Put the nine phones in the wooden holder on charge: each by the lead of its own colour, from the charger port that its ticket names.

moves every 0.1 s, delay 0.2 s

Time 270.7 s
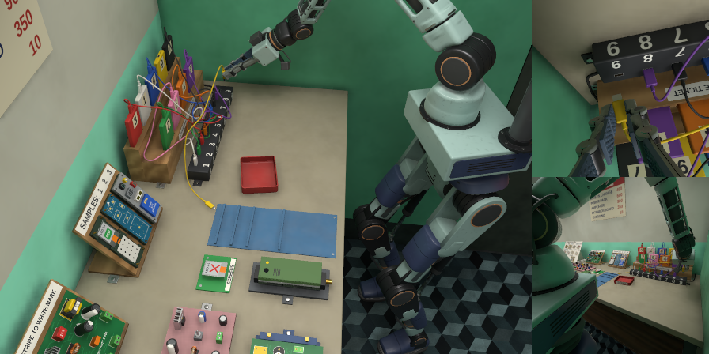C545 R474733599423563510490503401015e563613557

R495506497
R499501498500500500500
hold
hold
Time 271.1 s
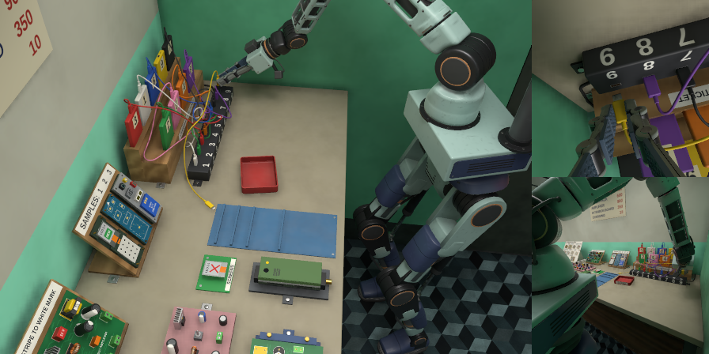C545 R470738599421561509489500401015e560621561

R500500500
R500501500
R502504500498500500500
R502506500497501500500
R502506501
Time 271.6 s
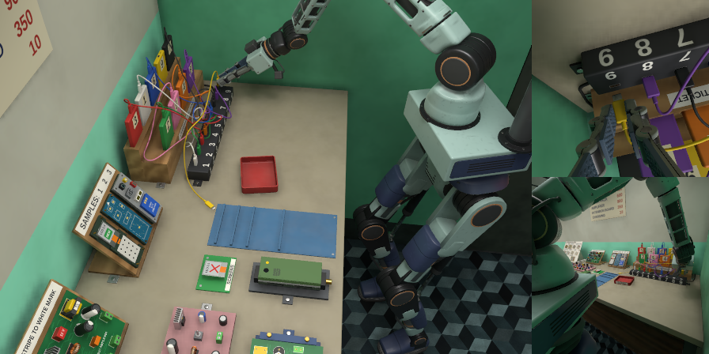C545 R470738598421561509489500401015e560621561

R500505500
R500504500
R500504500
R501505500
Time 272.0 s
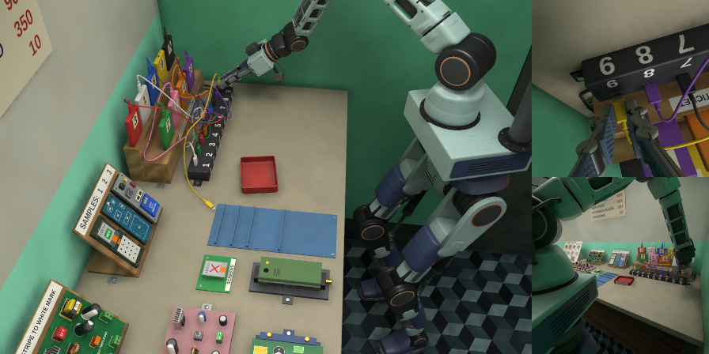C545 R470740598421561508488497401015e560623562

R501508500
R501511500
R501513500
R501516500
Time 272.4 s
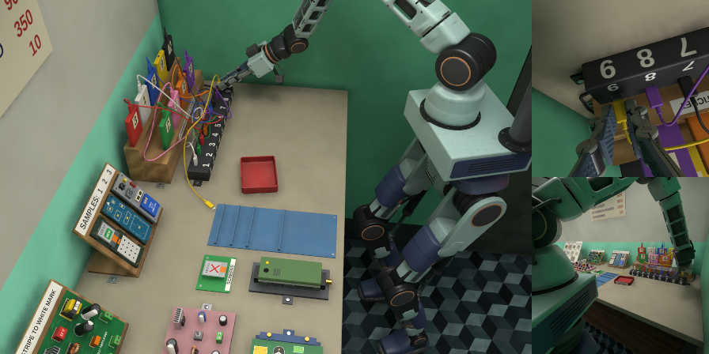C545 R470741599421561508488497401015e559624563

R502517500
R502515500
R502516500
hold
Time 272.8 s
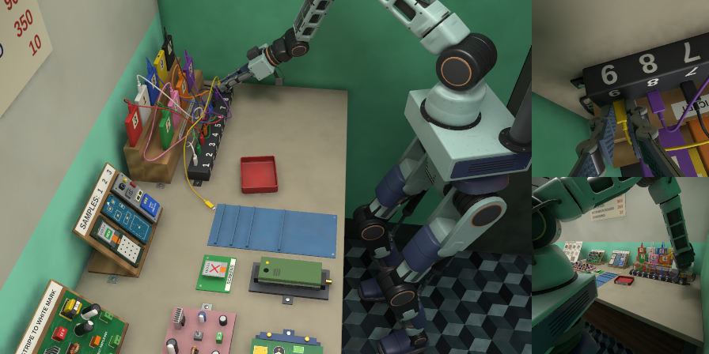C545 R470743599420559508488497401015e558626563

R502514500
R502510500
R501506500
R501502500
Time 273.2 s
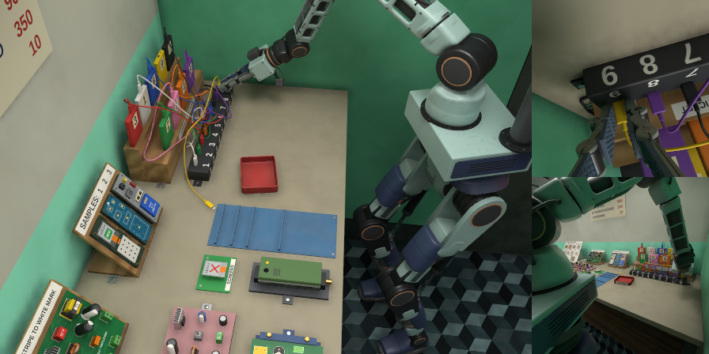C545 R470743599419558508488498401015e558627564

R501500500
R501499500
R501498500
hold
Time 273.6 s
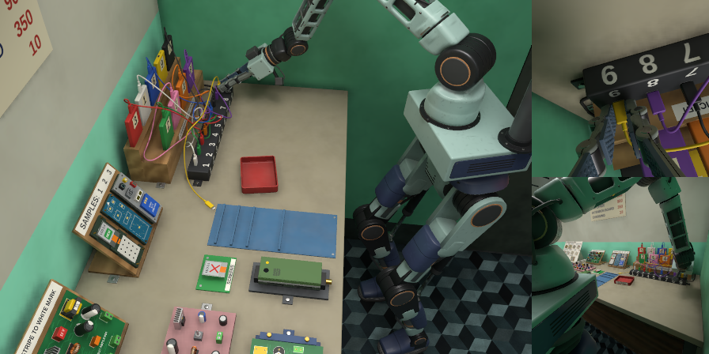C545 R470743599421561508488497401015e559625563

hold
R500500500
hold
hold
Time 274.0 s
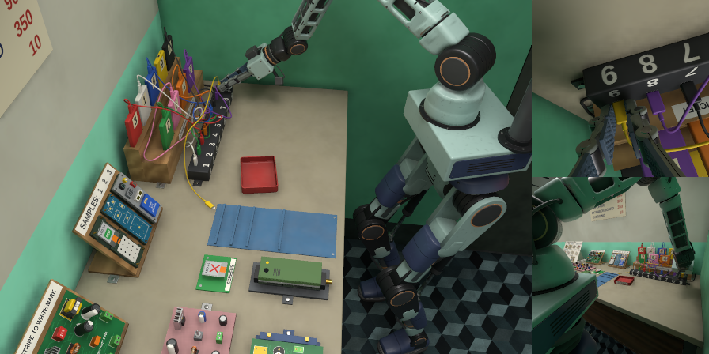C545 R470743599421561508488497401015e559625563

hold
R500500500500500500510
hold
hold
hold
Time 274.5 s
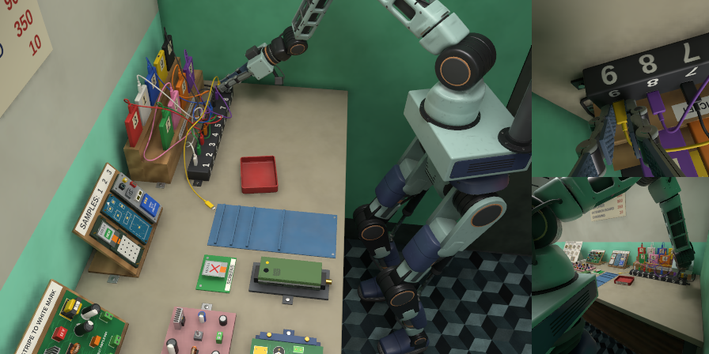C545 R470743599421561508488497401017e559625563

R502498500
R509491499499500499500
R516482496499501498500
R519477487498504496500
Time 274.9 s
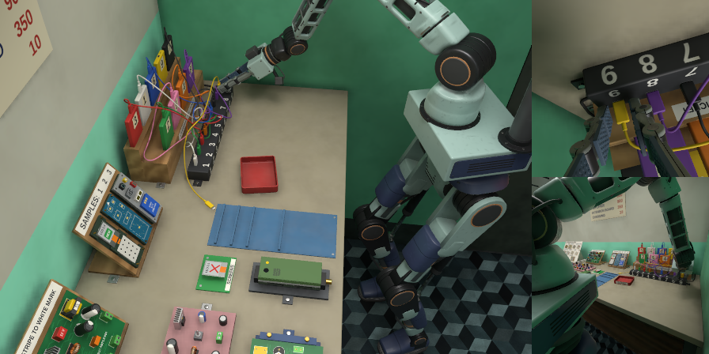C545 R470743598421561508488497401025e559625563

R518476476498507493500
R511479460499512490500
R505483448500516488500
R501487441500516487500
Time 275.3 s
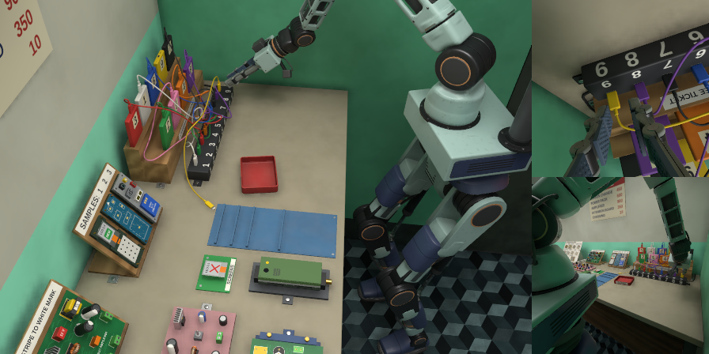C545 R478734593426566511482496402025e563612556

R500491443500515488500e491482426
R500493441498515489500e494489426
R502495436495514488500
R504496435492513488500
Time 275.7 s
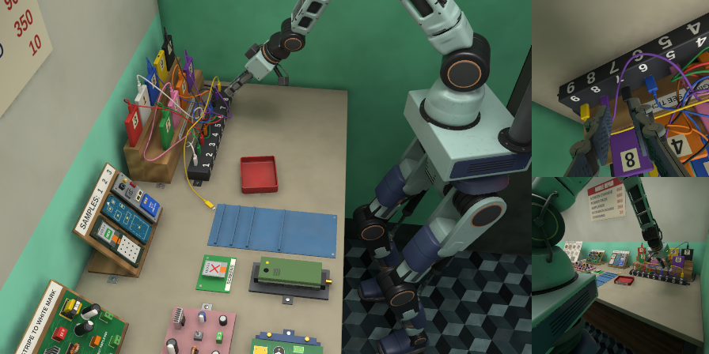C545 R479728571442577525460500408025e560600527

R505498436488511488500
R506500436484510487500
R506502437482510486503
R503505436479510485500
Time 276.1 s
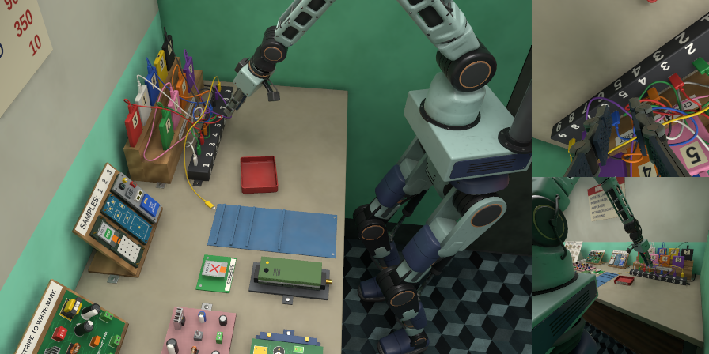C545 R480727546459588526445499416025e560598504

R498508436476509483500
R491511439475510482500
R483515441475512480500
R476519445477512479500
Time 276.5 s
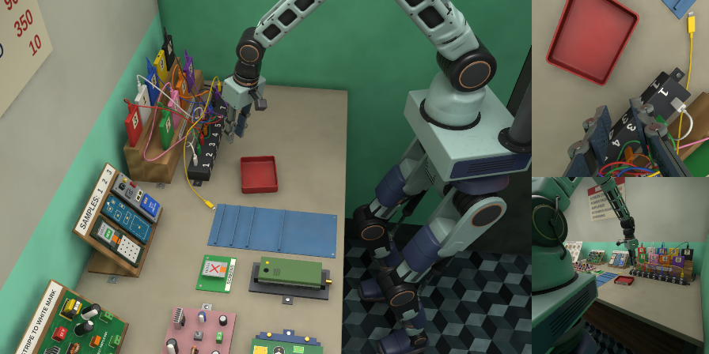C545 R482728516485599500431489429028e557601505

R472521452479512480500
R473524460482511482500
R478526471486508485500
R483527480489506488500
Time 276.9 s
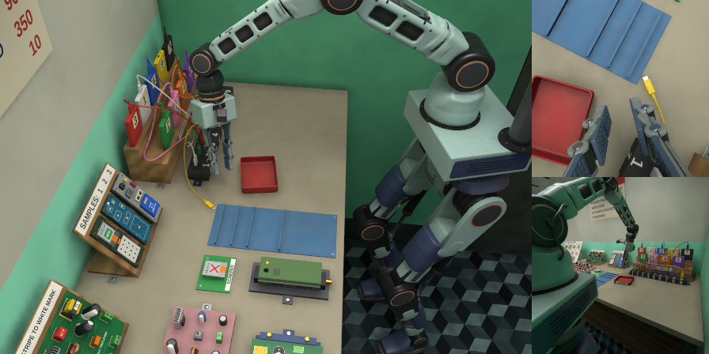C545 R474734495508596472418491444028e540623510

R490526489493504493500
R496522496497503497500
R499512499
hold
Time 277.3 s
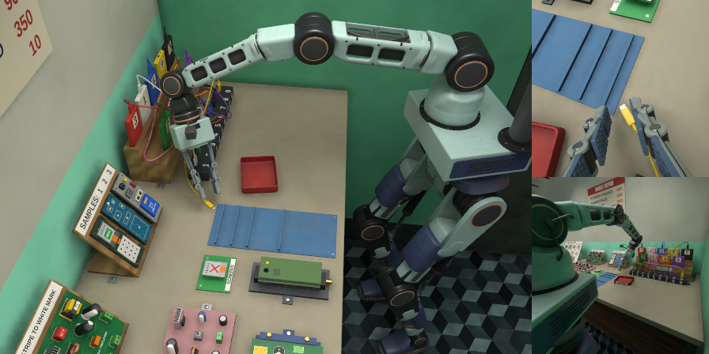C545 R465745483525584453411500454028e530654513

hold
R499500501
hold
R499501501
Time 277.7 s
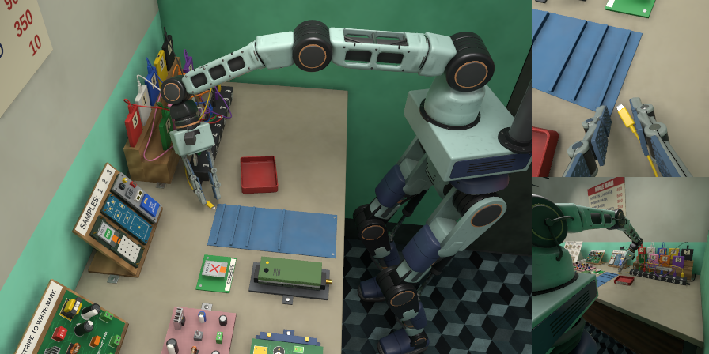C545 R465748482525584451410500455028e529657513

R498502501
R497504502
R497505502500501500500
R498505502
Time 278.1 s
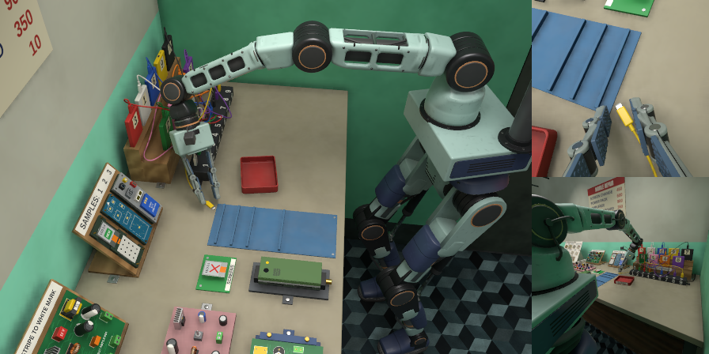C545 R465749483524584451410500456028e529658513

R499505501
R500506500
R500506499
R500506500
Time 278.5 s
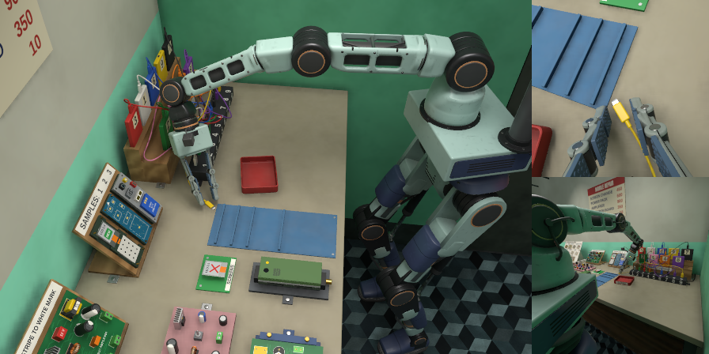C545 R464751483524584451410500456028e529661514

R500506500
R500500500
hold
hold
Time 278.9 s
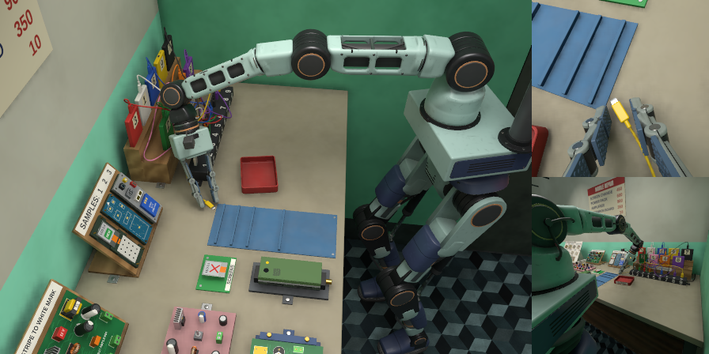C545 R464753483524584451410500456028e529663514

hold
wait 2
R500501500
R500502500500500501472
hold
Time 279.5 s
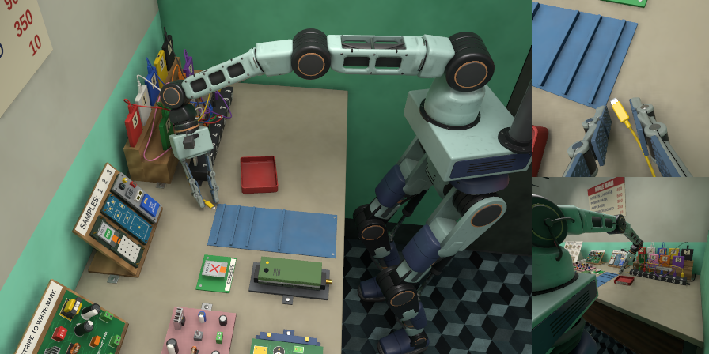C545 R464752483524584451410500456028e529663514

hold
R500502500
R500502500
hold
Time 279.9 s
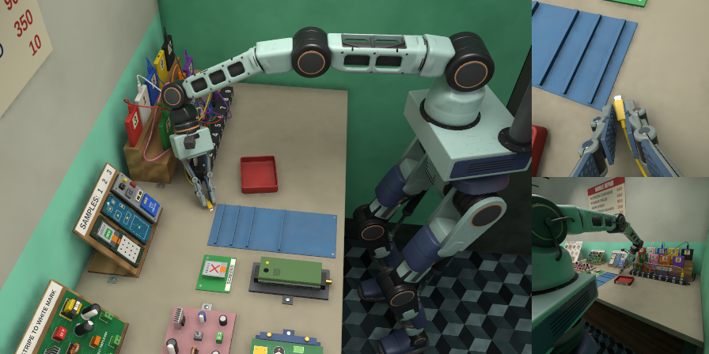C545 R464753483523584451410499456012e529662514

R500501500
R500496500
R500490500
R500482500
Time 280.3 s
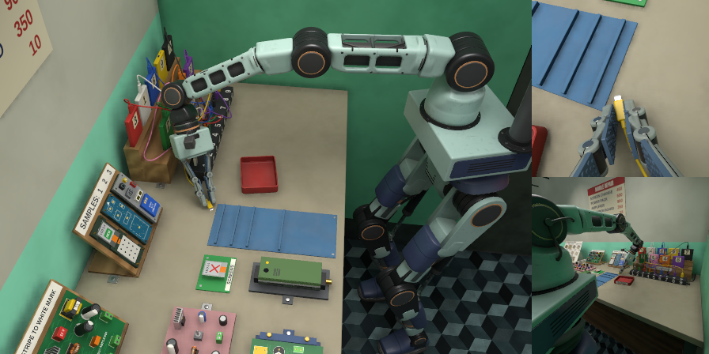C545 R464753483523584451410499456011e529662514

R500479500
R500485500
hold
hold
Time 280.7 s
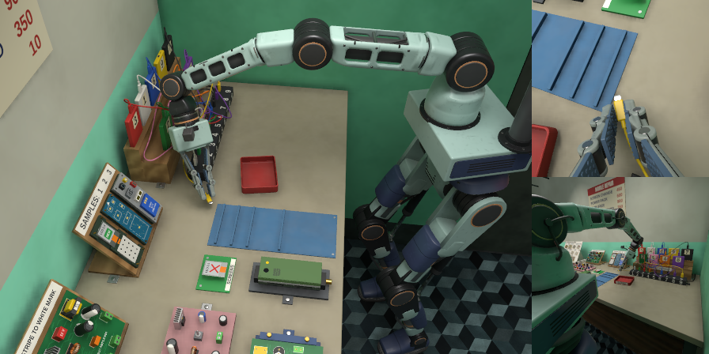C545 R464745483523584451410499456012e530656514

hold
R500507500
R500514500
R500516500
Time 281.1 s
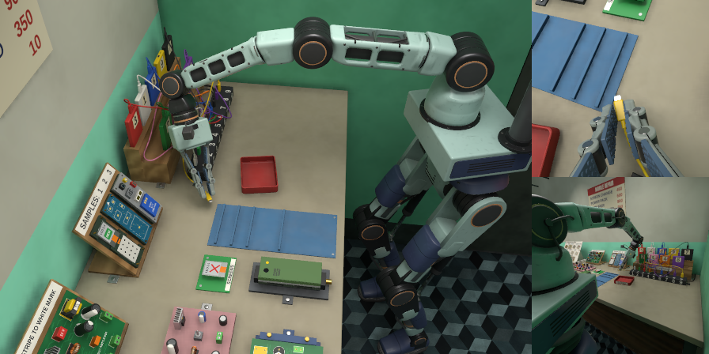C545 R464745483523584451410499456012e530655514

R499513500
R500509500
R500506500500500500510
R500503500500500500508
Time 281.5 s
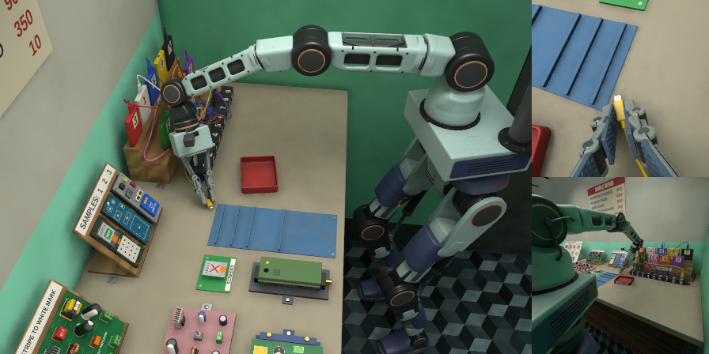C545 R464751483523584451410500456011e529660514

hold
hold
R500500499
R501499497
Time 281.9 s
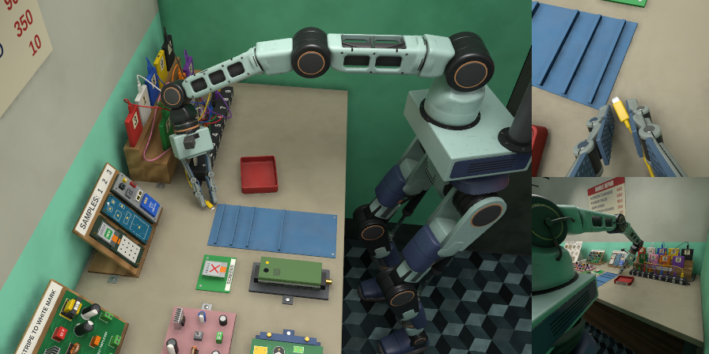C545 R464753483523584451410500456020e529662514

R502499496
R502501497
R501503499
hold
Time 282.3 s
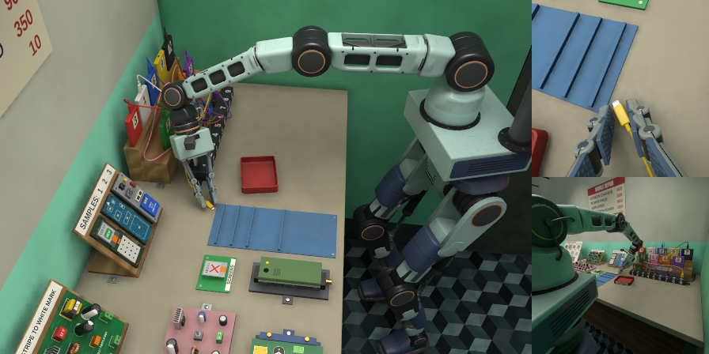C545 R464752482523584451410500456020e529661513

hold
R500502500500500500490
R500502500500500500490
R500502500500500500490
R500501500500500500486
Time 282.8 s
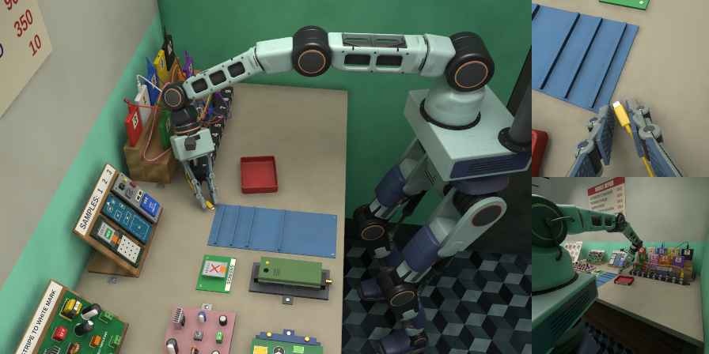C545 R464753482523584451410499456018e529661513

R500501500
hold
hold
R500496500
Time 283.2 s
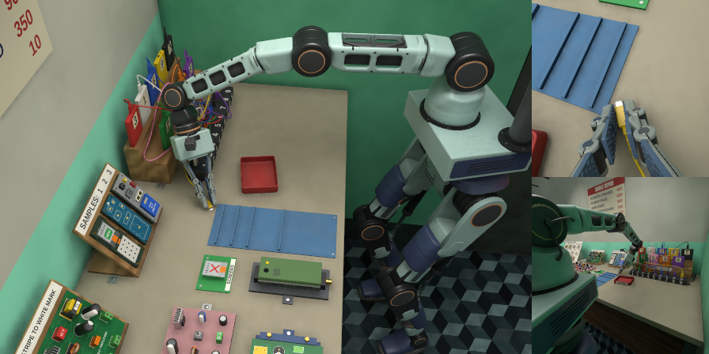C545 R464753482523584451410499456011e529661513

R500490500
R499482500
R500479500
R500485500
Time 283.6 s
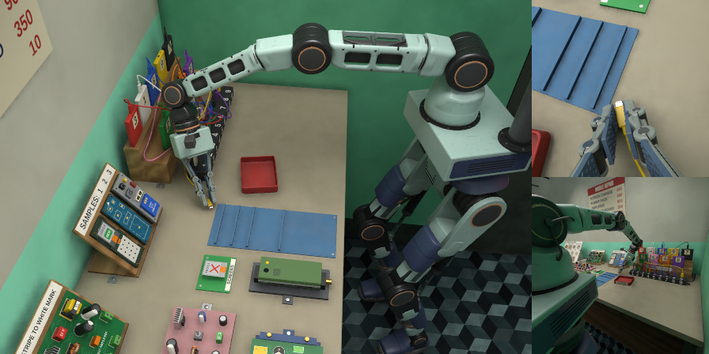C545 R464750482523584451410499456011e529659513

hold
hold
hold
R501488502501499502500
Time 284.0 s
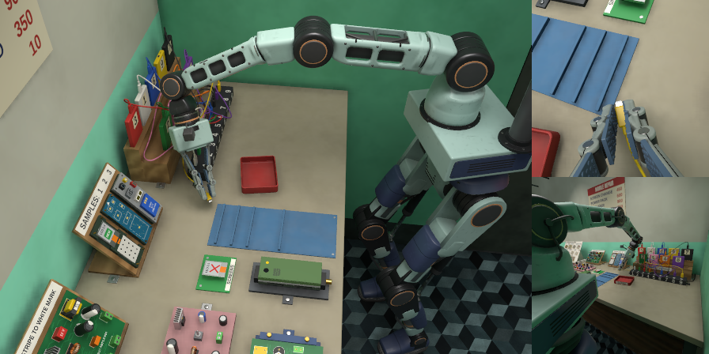C545 R464745482523584451410500456011e530654513

R502475505503499505500
R502463514508497512500
R501459524513495519500
R499458534518493523500
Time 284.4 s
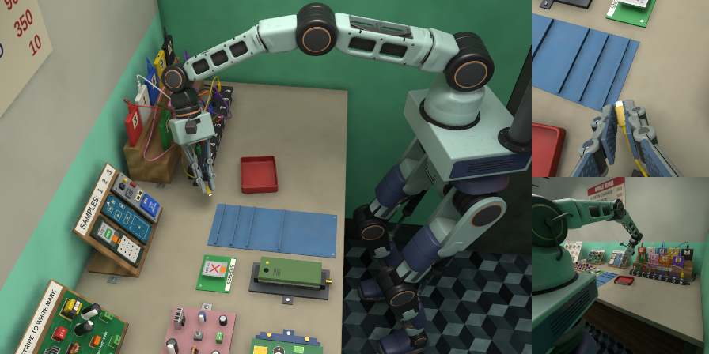C545 R465740483521586453411497455011e531646513

R499461539520493522500
R496463540520493521500
R493464541519493521500
R491465540517494519500
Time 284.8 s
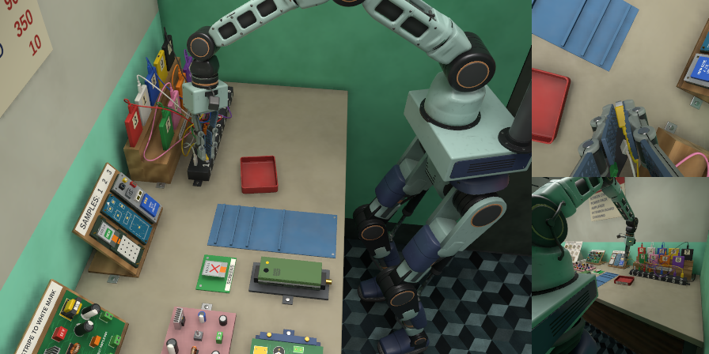C545 R464721498492597479420481444011e545614508

R489466541516494518500
R487467541515494517500
R485468541513494516500
R483469541512493515500
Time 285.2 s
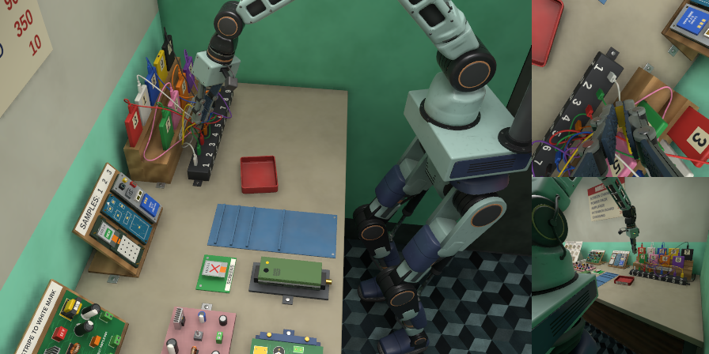C545 R461706516465594501432475431011e560598505

R481470543511493515500
R480473543510493515500
R480476544510492514500
R479481545510490513500
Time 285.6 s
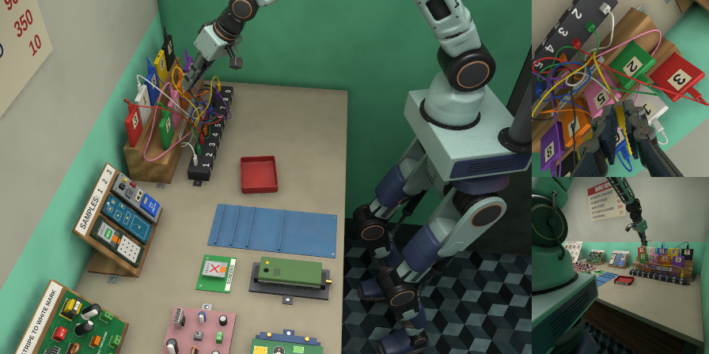C545 R453693534444582512446474420011e567593509

R479485546510490512500
R480492548510489511500
R480499549511488511500
R479506549511487510500
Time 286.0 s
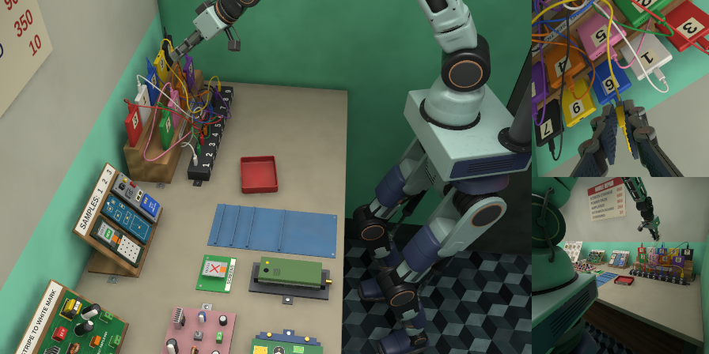C545 R444685554428568514462479410011e568593523

R479512546512488509500
R479520541511489509500
R479526533510491508500
R482527521507495506500
